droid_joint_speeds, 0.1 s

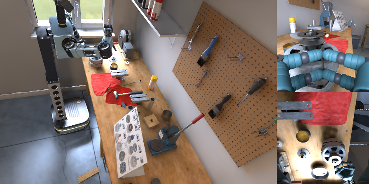R joints 111 41 -95 116 108 -91 -100, 393 -111 317, 0 0 -100, -99 11 0, 112, tips 18 -87 118, 19 89 117, -19 89 117, -19 -88 118. L joints 41 73 -104 107 23 51 104, 309 130 118, 26 -97 0, -97 -26 0, 0, tips 19 7 108, 19 -7 108, -19 -6 108, -19 6 108. Torso joints 857. Base. Camera -85 -1414 1281, 41 55 -72, 89 -42 19

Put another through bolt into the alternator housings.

[0.00, 0.00, 0.00, 0.00, 0.00, 0.00, 0.00, 0.00, 0.000, 0.000, 0.000, 0.000, 0.000, 0.000, 0.000, 0.000, 0.000, 0.000, 0.000, 0.000, 0.00, 0.00, 0.00, 0.00, 0.00, 0.00, 0.00, 1.00, 0.000, 0.000, 0.000, 0.000, 0.010, -0.010, 0.000, 0.011, -0.009, 0.000, -0.005, -0.010, 0.000, 0.000, 0.000, 0.00]
